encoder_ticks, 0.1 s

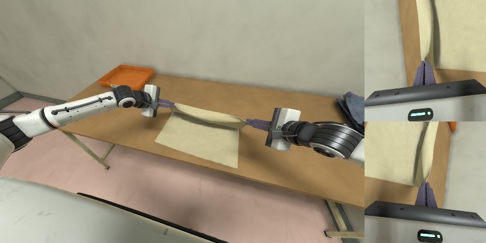R joints 71 62 -85 119 41 -41 -25, 560 -172 951, 69 37 -62, 66 0 75, 2. L joints 53 58 -64 107 51 -40 -46, 605 203 931, 69 -37 -62, -67 0 -75, 3. Torso joints 376. Base. Head 15 48. Camera 146 20 1343, 65 17 -74, 26 -97 0
2856,2758,1077,3403,2516,1579,1765,2,2656,2711,1317,3263,2628,1592,1525,3,376,0,0,2048,2219,2593

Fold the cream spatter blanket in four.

2809,2790,1083,3458,2435,1584,1814,3,2610,2746,1326,3316,2568,1613,1574,0,376,0,0,2048,2218,2593
